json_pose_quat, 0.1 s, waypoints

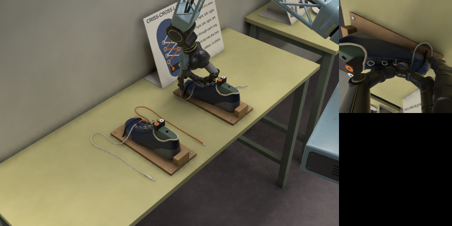R 689 -310 83, -21 -30 -93, 96 10 -25, 0, tips 0 -11 159, 30 93 177, 0 8 161, -30 98 175. Base. Camera 60 969 1087, 41 -66 -63, -86 -52 -2
{"arm": {"position": [0.689, -0.310, 0.083], "rotation": [0.020, 0.646, 0.740, -0.186], "gripper": 0.000, "thumb": [0.000, -0.011, 0.159], "index": [0.030, 0.093, 0.177], "middle": [0.000, 0.008, 0.161], "ring": [-0.030, 0.098, 0.175]}, "base": [0.000, 0.000, 0.000]}

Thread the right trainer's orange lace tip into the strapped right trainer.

{"arm": {"position": [0.688, -0.302, 0.080], "rotation": [0.012, 0.647, 0.742, -0.175], "thumb": [0.000, -0.002, 0.153], "index": [0.030, 0.094, 0.177], "middle": [0.000, -0.007, 0.152], "ring": [-0.030, 0.096, 0.176]}}
